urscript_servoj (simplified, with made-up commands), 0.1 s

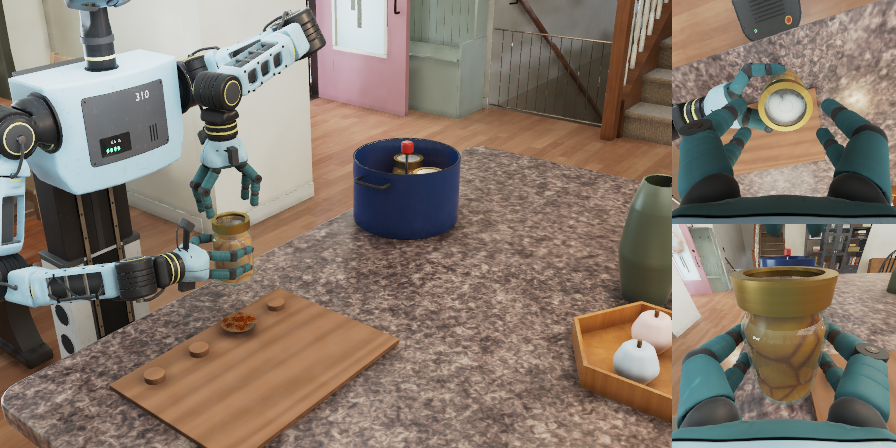R joints -1 20 -20 111 92 -66 19, 380 21 113, 3 99 -16, 100 -3 0, 71, tips 18 -42 131, 19 45 131, -19 45 131, -19 -43 131. L joints 117 23 -104 110 -67 80 157, 379 24 219, 0 0 -100, 26 96 0, 77, tips 19 47 131, 19 -46 131, -19 -47 131, -19 47 131. Torso joints 794. Base. Camera 1426 -877 808, -59 69 -42, 76 64 -2
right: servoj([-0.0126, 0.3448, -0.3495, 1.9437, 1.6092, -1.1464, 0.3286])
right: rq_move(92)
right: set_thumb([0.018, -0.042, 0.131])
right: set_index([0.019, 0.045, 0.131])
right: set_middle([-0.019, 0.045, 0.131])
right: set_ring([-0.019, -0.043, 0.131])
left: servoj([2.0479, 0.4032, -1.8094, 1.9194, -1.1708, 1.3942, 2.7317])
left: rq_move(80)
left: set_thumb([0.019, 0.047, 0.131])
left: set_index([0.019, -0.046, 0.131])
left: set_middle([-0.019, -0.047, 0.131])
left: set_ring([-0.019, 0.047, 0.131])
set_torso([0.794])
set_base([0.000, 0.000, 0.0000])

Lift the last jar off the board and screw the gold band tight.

right: servoj([-0.0132, 0.3458, -0.3488, 1.9471, 1.6100, -1.1459, 0.3304])
right: rq_move(126)
right: set_thumb([0.018, -0.018, 0.127])
right: set_index([0.019, 0.005, 0.123])
right: set_middle([-0.019, 0.006, 0.123])
right: set_ring([-0.019, -0.005, 0.123])
left: servoj([2.0452, 0.4030, -1.8152, 1.9228, -1.1752, 1.3877, 2.7462])
left: set_index([0.019, -0.047, 0.131])
set_base([0.000, 0.000, -0.0002])
